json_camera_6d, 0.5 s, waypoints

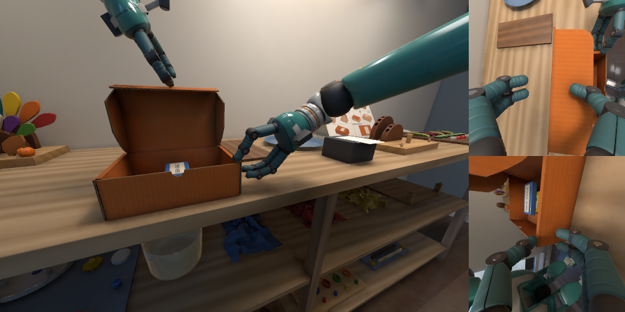R 23 15 330, -82 58 -1, 46 67 58, 29, tips 0 -24 146, 12 22 146, -12 23 146. L -147 -172 355, 37 69 62, 33 53 -78, 61, tips 0 43 135, 12 -34 134, -12 -35 134. Base. Head 0 17. Camera 1079, 0 -96 -29
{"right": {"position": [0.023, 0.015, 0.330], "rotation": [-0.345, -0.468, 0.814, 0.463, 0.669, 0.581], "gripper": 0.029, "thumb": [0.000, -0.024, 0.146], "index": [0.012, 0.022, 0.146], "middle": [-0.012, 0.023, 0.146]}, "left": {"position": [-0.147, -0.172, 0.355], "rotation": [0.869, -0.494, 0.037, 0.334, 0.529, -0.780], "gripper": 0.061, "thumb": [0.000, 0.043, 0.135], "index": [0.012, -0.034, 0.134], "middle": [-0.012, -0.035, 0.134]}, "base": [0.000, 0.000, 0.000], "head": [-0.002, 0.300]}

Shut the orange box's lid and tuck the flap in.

{"right": {"position": [0.023, 0.017, 0.332], "rotation": [-0.339, -0.464, 0.818, 0.473, 0.667, 0.575], "gripper": 0.014, "thumb": [0.000, -0.020, 0.144], "index": [0.012, 0.023, 0.146], "middle": [-0.012, 0.023, 0.146]}, "left": {"position": [-0.149, -0.159, 0.363], "rotation": [0.871, -0.489, 0.039, 0.333, 0.532, -0.778], "gripper": 0.057, "thumb": [0.000, 0.039, 0.136], "index": [0.012, -0.035, 0.135], "middle": [-0.012, -0.035, 0.135]}, "base": [0.000, 0.000, 0.000], "head": [0.001, 0.301]}
